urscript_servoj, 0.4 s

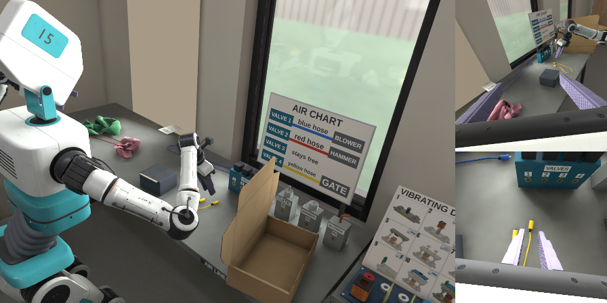R joints 46 53 -32 114 -127 103 49, 510 -325 892, 39 -8 -92, -20 -98 0, 30. L joints -24 54 76 130 -50 82 -26, 313 307 1132, 59 -74 -31, -79 -61 -4, 128. Torso joints 296. Base. Camera -375 -1052 1669, 71 52 -47, 62 -78 8
servoj([0.8033, 0.9185, -0.5652, 1.9970, -2.2081, 1.7927, 0.8564]) # right
rq_move(195) # right
servoj([-0.4271, 0.9453, 1.3336, 2.2663, -0.8729, 1.4252, -0.4546]) # left
rq_move(0) # left
set_torso([0.296])
set_base([0.000, 0.000, 0.0000])

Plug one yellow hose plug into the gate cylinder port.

servoj([0.8040, 0.8982, -0.5896, 1.9723, -2.2576, 1.7870, 0.9121]) # right
servoj([-0.4260, 0.9480, 1.3353, 2.2650, -0.8711, 1.4252, -0.4525]) # left
